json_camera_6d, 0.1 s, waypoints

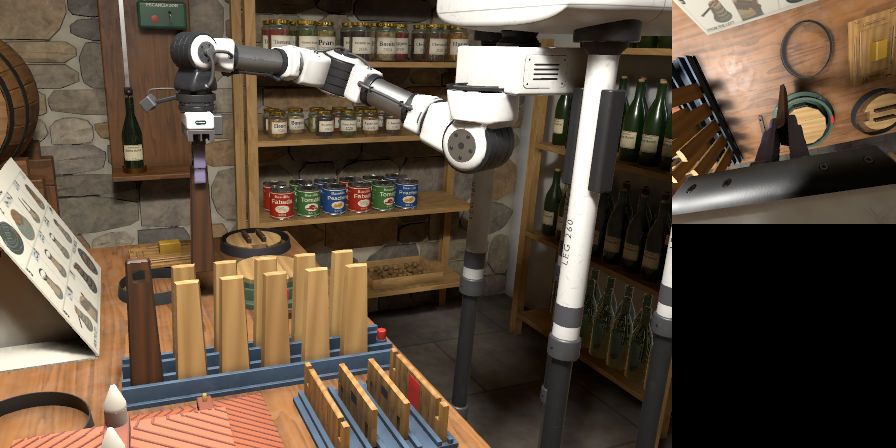R -256 -91 1139, -3 95 30, -32 -29 90, 12. Base. Camera 502, 2 -96 -29
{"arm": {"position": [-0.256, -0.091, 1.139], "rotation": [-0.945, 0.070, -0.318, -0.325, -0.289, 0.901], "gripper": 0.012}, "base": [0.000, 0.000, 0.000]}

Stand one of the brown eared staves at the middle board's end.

{"arm": {"position": [-0.231, -0.110, 1.199], "rotation": [-0.955, 0.072, -0.287, -0.296, -0.278, 0.914], "gripper": 0.000}, "base": [0.000, 0.000, 0.000]}
